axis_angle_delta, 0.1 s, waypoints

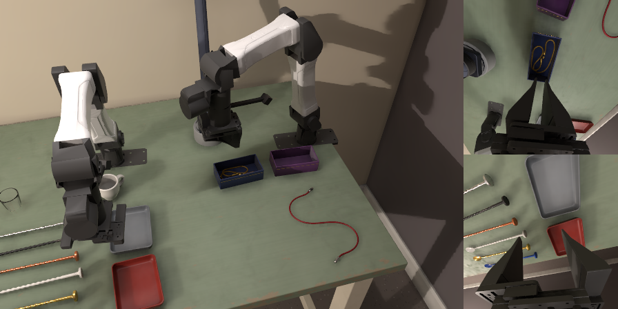R 400 -294 117, 1 -3 -100, 4 100 -3, 75. L 186 53 135, -1 1 -100, 99 13 -1, 16. Camera 1028 -99 924, -71 12 -70, 16 99 0

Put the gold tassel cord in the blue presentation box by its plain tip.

done
